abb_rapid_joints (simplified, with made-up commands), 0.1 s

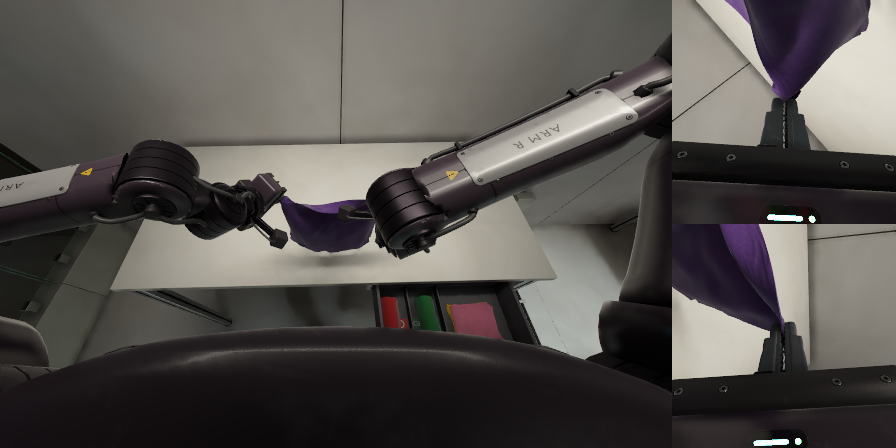R joints 112 24 -116 136 -85 -46 -63, 456 -107 1218, 78 0 -62, 62 0 78, 2. L joints 87 62 -89 140 -65 -41 18, 456 132 1221, 68 -18 -71, -41 71 -58, 2. Torso joints 945. Base. Head 0 58. Camera 123 -4 1642, 53 0 -85, 0 -100 0
T_ROB_R: MoveAbsJ [112.3,23.9,-116.5,136.3,-84.7,-45.9,-63.4], v10, fine, tool0;
T_ROB_R: g_MoveTo 1.9;
T_ROB_L: MoveAbsJ [86.7,61.8,-88.6,140.1,-65.1,-41.4,18.0], v10, fine, tool0;
T_ROB_L: g_MoveTo 1.9;
Set_torso [945.3];
Set_base [0.0,0.0,0.0];
Set_head [0.0,58.1];

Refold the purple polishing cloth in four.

T_ROB_R: MoveAbsJ [112.2,23.7,-116.5,136.1,-84.7,-46.0,-63.4], v50, fine, tool0;
T_ROB_R: g_MoveTo 3.0;
T_ROB_L: MoveAbsJ [86.6,61.9,-88.7,140.0,-64.9,-41.3,17.7], v80, fine, tool0;
T_ROB_L: g_MoveTo 3.3;
Set_base [3.2,24.2,-4.1];
Set_head [0.0,58.0];
